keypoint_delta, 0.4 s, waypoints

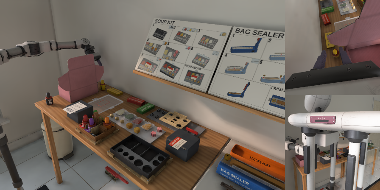R -314 488 1432, 54 70 -46, -65 0 -76, 42. Base. Camera 660, 1 44 90, 100 -3 0

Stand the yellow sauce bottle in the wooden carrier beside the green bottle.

R499567501502499499502499499 B500500500
